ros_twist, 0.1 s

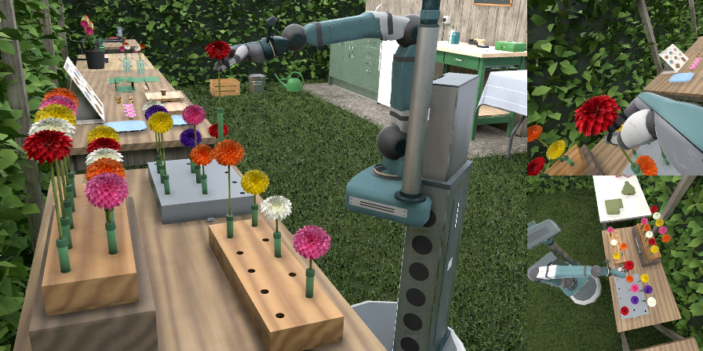R 431 420 383, 8 91 -41, 99 -11 -5, 0, tips 15 40 125, 16 55 126, 7 44 68. Base. Camera -477 1546 581, 53 -78 -34, -83 -56 1

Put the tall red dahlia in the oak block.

twist: {linear: {x: -0.117, y: 0.280, z: -0.010}, angular: {x: -0.01, y: -0.01, z: 0.44}}
gripper: {position: 0.001}
thumb: {thumb_x: 0.000, thumb_y: 0.000, thumb_z: 0.000}
index: {index_x: 0.000, index_y: 0.000, index_z: 0.000}
middle: {middle_x: 0.000, middle_y: 0.000, middle_z: 0.000}
cmd_vel: {linear: {x: 0.000, y: 0.000}, angular: {z: 0.00}}
